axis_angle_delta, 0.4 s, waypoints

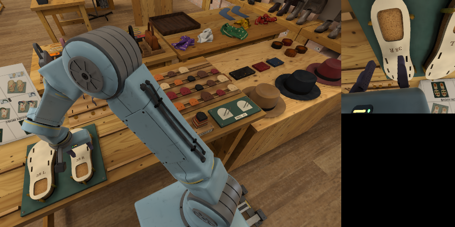R 411 354 65, 0 1 -100, -9 100 1, 52. Base. Camera 9 151 626, 58 -28 -77, -43 -90 0

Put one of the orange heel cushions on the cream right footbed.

position: 6.5 -13.3 -1.0; rotation: 0.13 -0.04 0.99 27.7
base: 0.0 0.0 0.0
